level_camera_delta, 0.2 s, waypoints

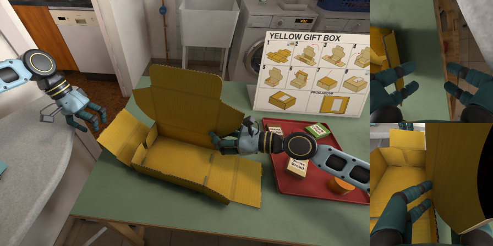R 92 419 331, -84 36 41, 40 -10 91, 0, tips 19 -4 129, 19 8 130, -19 6 130, -19 -6 130. L -286 414 364, 38 91 -13, -87 41 29, 42, tips 19 29 113, 19 -29 114, -19 -29 114, -19 29 114. Base. Head 2 47. Camera 492, 0 73 68, 100 0 0

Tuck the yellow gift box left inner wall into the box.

R500508500499500499500t500520488i500467478m500468476r500531478 L500501501500500500499t500500500i500500500m500500500r500500500 B500500500
